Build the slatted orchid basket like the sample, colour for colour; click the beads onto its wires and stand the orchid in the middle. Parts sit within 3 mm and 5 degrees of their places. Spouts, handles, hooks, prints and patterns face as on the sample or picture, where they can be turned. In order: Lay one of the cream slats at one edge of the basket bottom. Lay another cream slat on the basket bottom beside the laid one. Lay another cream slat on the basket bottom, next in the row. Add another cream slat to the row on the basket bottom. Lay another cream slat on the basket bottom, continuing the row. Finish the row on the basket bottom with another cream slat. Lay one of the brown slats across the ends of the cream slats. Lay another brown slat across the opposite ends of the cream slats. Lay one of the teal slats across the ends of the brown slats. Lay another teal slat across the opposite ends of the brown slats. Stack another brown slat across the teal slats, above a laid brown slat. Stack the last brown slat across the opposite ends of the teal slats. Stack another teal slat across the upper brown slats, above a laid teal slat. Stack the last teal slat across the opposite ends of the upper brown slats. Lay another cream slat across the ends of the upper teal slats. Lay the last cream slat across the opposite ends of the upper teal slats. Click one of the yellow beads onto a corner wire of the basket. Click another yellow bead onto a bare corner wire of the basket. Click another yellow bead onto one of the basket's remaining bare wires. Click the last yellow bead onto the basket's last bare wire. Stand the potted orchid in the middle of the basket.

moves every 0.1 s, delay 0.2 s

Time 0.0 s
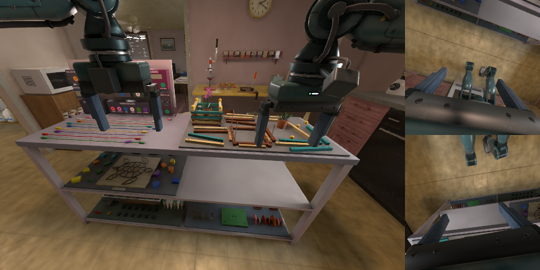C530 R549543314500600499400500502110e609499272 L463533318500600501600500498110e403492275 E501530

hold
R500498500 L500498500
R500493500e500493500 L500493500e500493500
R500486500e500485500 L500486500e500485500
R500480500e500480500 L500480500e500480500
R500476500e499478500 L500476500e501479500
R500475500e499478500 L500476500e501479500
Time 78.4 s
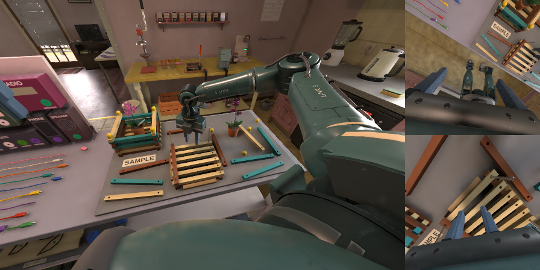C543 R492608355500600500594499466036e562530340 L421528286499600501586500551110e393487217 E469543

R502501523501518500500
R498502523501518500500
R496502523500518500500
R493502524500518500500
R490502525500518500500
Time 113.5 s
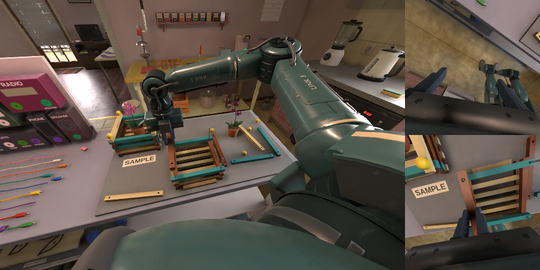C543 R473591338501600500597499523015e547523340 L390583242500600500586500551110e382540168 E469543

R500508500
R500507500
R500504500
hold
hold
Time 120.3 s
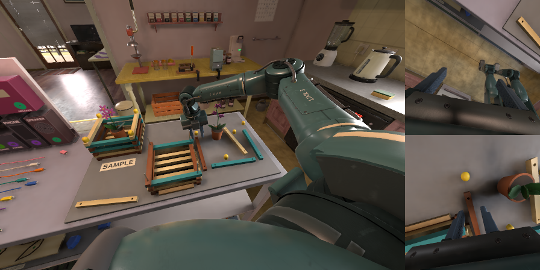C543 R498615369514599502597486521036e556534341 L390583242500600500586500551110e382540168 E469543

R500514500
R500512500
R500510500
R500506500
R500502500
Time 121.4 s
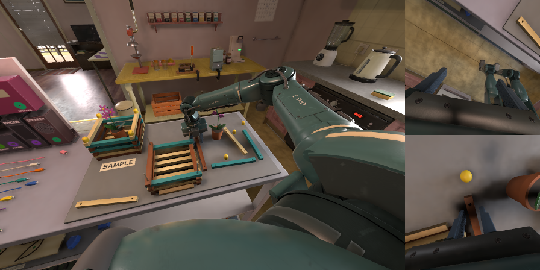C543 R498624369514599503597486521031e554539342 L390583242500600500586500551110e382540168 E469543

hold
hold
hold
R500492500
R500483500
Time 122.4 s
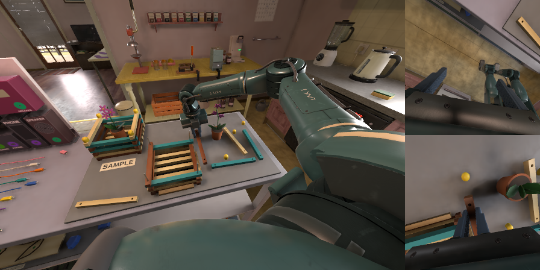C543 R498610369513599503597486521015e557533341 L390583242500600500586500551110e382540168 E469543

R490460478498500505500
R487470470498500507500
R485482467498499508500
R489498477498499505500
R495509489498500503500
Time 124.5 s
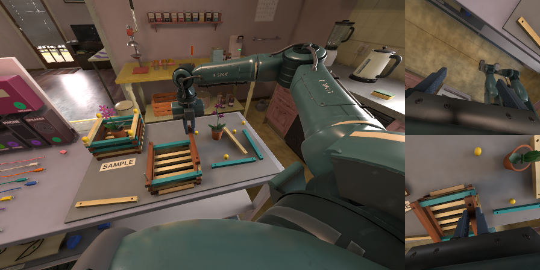C543 R491593354502600494597499522015e562526340 L390582242500600500586500551110e382540168 E469543

hold
hold
R500508500
R500517500
R500525500
R500528500
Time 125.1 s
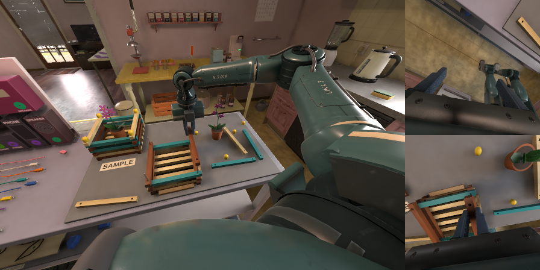C543 R491596354502600494597499522015e561527340 L390582242500600500586500551110e382540168 E469543

R500522500
R500515500e496503501
R500507499
hold
R500500500
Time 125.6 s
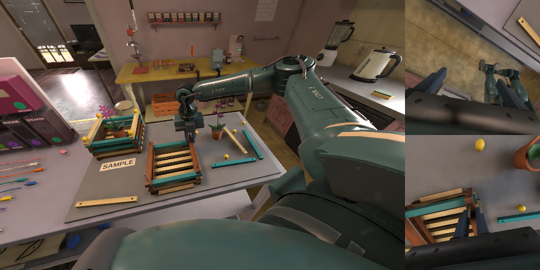C543 R491608354502600494597499522015e560532341 L390582242500600500586500551110e382540168 E469543

hold
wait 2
R500500500499500499510
hold
R500500500500500500500
hold
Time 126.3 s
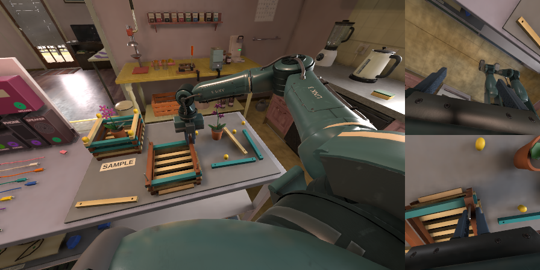C543 R491608354503600494597499522017e559532341 L390583242500600500586500551110e382540168 E469543

R501496500
R500488500
R502477501
R505466502
R515462504500500500511
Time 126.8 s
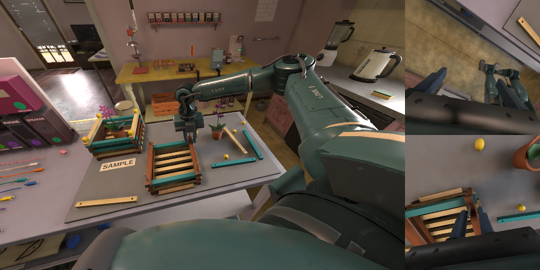C543 R491606354503600494597499522025e560531341 L390583242500600500586500551110e382540168 E469543

R529468506501501500500
R539481510
R545498512
R547510512501501500500
R548516512e538510484
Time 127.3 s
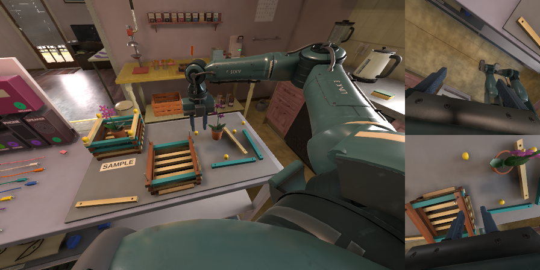C543 R502590356502600495598499521036e572526337 L390583242500600500586500551110e382540168 E469543

R547518511501501500500e534509483
R546518511501501500500e532511482
R546518512501501500500e530511481
R546518512501501500500
R546518512501501500500
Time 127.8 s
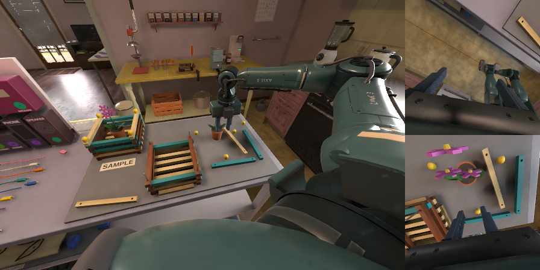C543 R525596362501600496598499520036e592531328 L390583242500600500586500551110e382540168 E469543

R546518512501501500500
R545518512
R542517511501501500500
R535514509
R526509506501501499500
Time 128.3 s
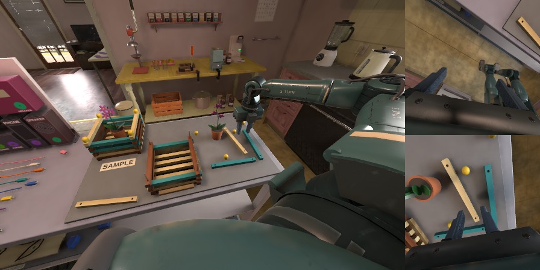C543 R553607368501600497598500518036e604537318 L390583242500600500586500551110e382540168 E469543

R514505503
R505502501501500500500
hold
hold
hold
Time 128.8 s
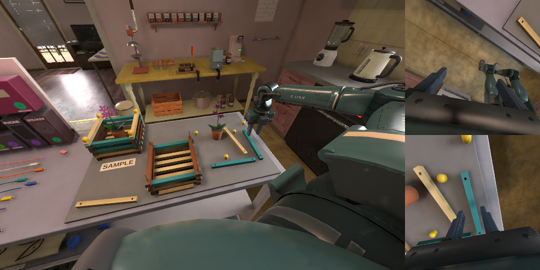C543 R565612371501600499599499517036e608539314 L390583242500600500586500551110e382540168 E469543

hold
hold
R499500501
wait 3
R500505499
R500511499
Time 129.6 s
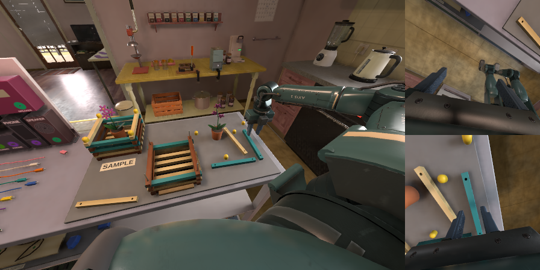C543 R565612371501600499599499517036e608539314 L390583242500600500586500551110e382540168 E469543

R500517500
R500520500
R500517500
R500514500
R500512500
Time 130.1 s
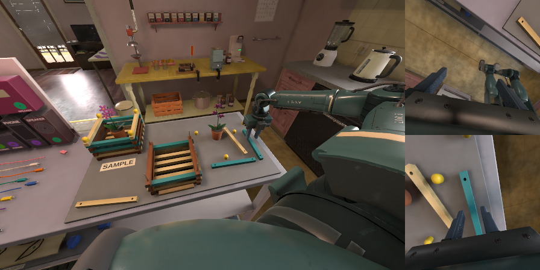C543 R565620371501600499599499517036e607539315 L390583242500600500586500551110e382540168 E469543

R500510500
hold
R500502500
hold
R500500500500500500464
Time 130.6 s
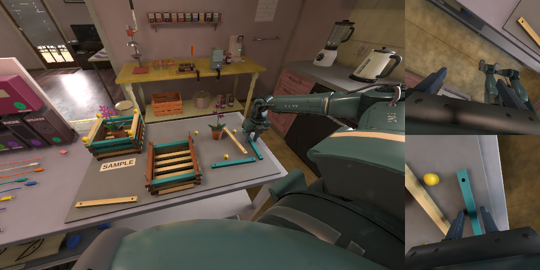C543 R565624371501600499599499517036e606540316 L390583242500600500586500551110e382540168 E469543

hold
hold
hold
hold
hold
hold
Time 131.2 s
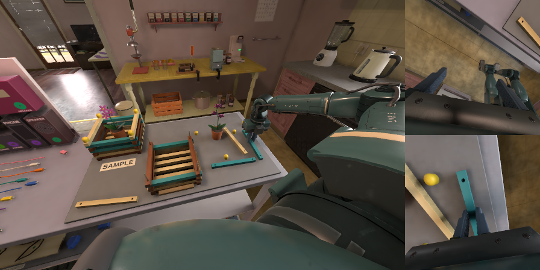C543 R565625371501600499599499517015e606540316 L390583242500600500586500551110e382540168 E469543

hold
R500492500
R499481499
R495468497500498500500
R490460493500494500500
R480460486500489500500
R470466479499485500500
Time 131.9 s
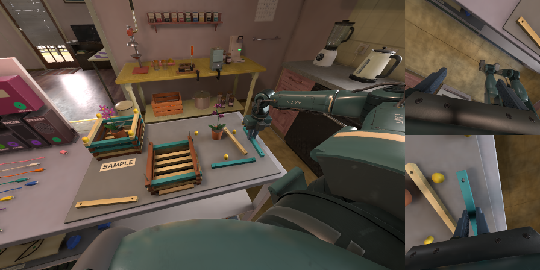C543 R564617371501600499598499518015e608539314 L390583242500600500586500551110e382540168 E469543

R465477476499483499500
R463487475500481500500e492492509 Le500500501
R463492475500481500500
R463492475499481500500
R463493475499481500500
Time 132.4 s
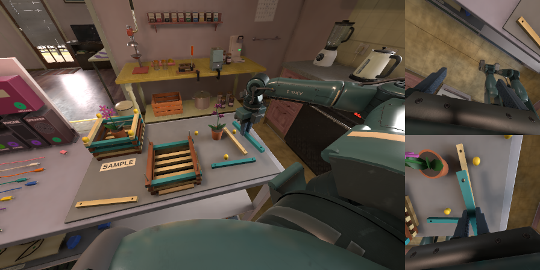C543 R548601360501600500589499545015e607537315 L390583242500600499586500551110e382540168 E469543

R462493476500481501500
R461493479500481501500
R461493484499481500500
R461493489499482500500
R460492492500482501500e467487519
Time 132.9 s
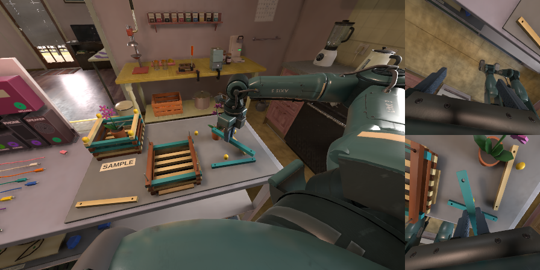C543 R527597348501600500568499574015e597533324 L390583242500600500586501551110e382540168 E469543

R459492496500481501500
R458492501500481500500
R457493504500481500500
R457493508500482500500
R457493509500482500500
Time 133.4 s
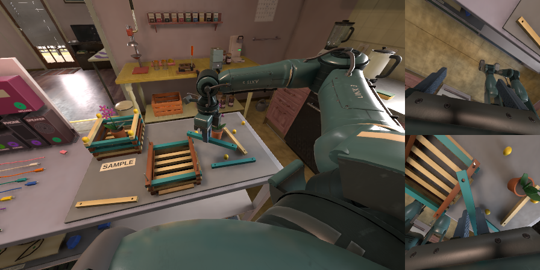C543 R505593344501600499538500593015e578527335 L390583242500600500586501551110e382540168 E469543

R457492510500481501500
R457492510500481501500
R457493510501482501500
R457495510501482500500e456498500
R460497510500483500500e458500498
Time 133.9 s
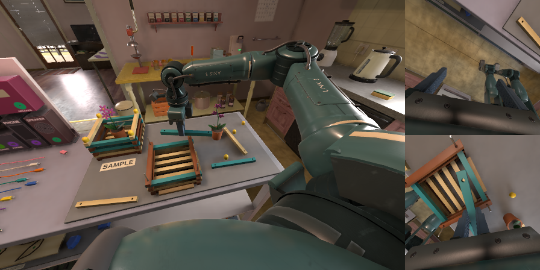C543 R481589350501600499503501600015e554525340 L390583242500600500586501551110e382540168 E469543

R474506507500488500500e472504498
R489513503501495501500
R497510501501498501500
hold
hold
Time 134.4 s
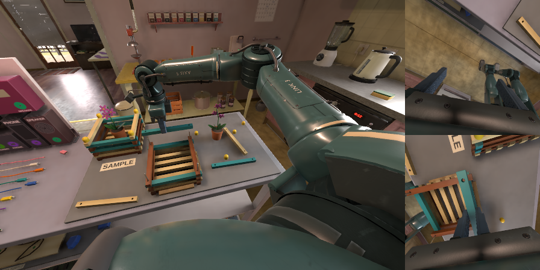C543 R465590354502600500478500598015e537526340 L390583242500600500586500551110e382540168 E469543

hold
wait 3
R501500500
hold
hold
hold
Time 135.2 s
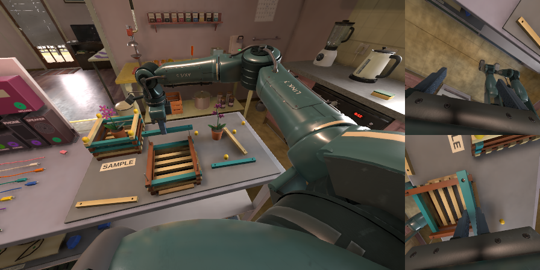C543 R465591354501600500477500597015e537527340 L390583242500600500586500551110e382540168 E469543

R500503500
R500507500
R500509500
R500507500
R500504500
hold
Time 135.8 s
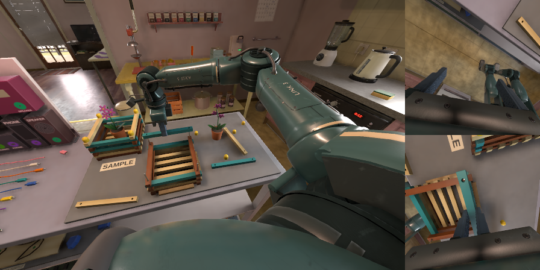C543 R465594354501600500477500597015e537528340 L390583242500600500586500551110e382540168 E469543

hold
hold
R500506500
R500512500
R500517500
R500519500
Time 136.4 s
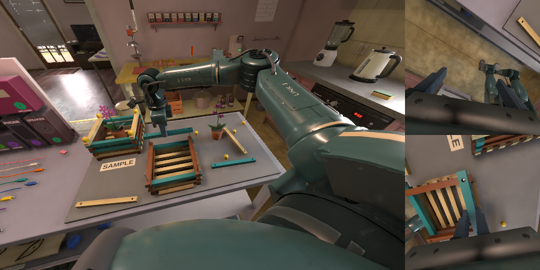C543 R465596354501600500477500597015e537529341 L390583242500600500586500551110e382540168 E469543

R499516500
R500511500
R500505500
hold
R500500500
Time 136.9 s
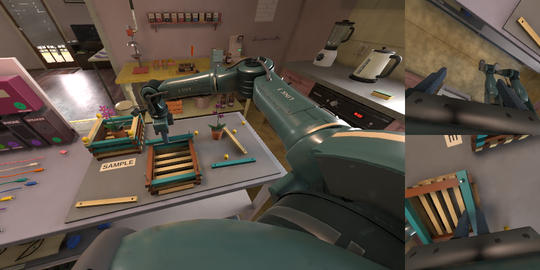C543 R465604354501600500477500597015e536533341 L390583242500600500586500551110e382540168 E469543

hold
R500500500499500500510
hold
hold
hold
R500499500
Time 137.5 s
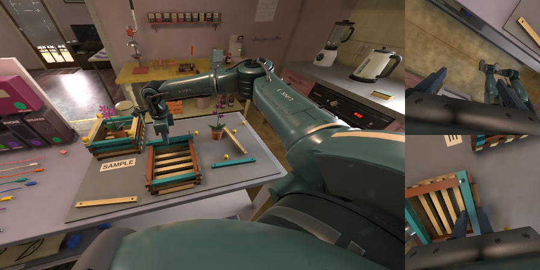C543 R465605354501600500477501597025e536533341 L390583242500600500586500551110e382540168 E469543

R500492500
R502483500501500500511
R510474498501501500500
R521470495500501500500
R535482492
R545498490499501500500
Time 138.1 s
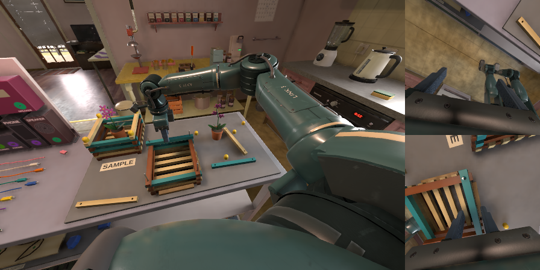C543 R467598353501600501478500598036e539530341 L390583242500600500586500551110e382540168 E469543

R550508489e549498497
R550511489500501500500
R549512489500501499500
R549513489500501499500
R550513489
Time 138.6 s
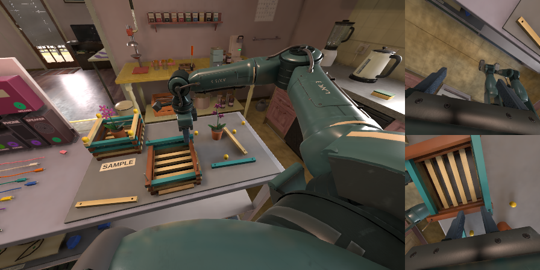C543 R490596348500600500480500598036e563527340 L390583242500600500586500551110e382540168 E469543

R550513489500502500500
R549513489
R549513489499501499500
R545514490499501499500
R540516491
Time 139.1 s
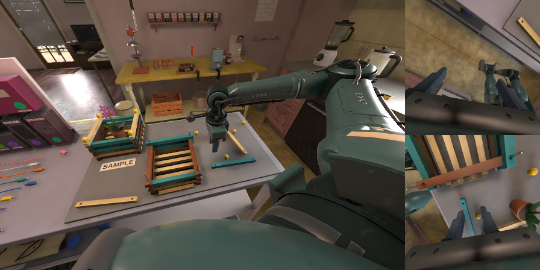C543 R517603341500600500482500598036e589533330 L390583242500600500586500551110e382540168 E469543

R525517495
R511516498
R503511499
hold
hold
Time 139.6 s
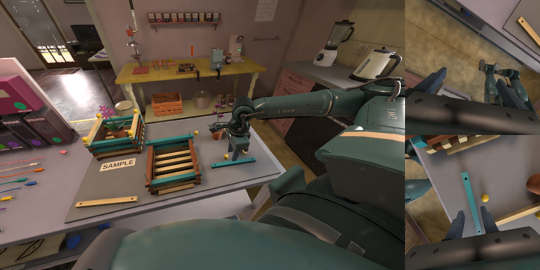C543 R533610337501600499483501598036e603538319 L390583242500600500586500551110e382540168 E469543

hold
R499505501
R499511501
R500517500
R500519500
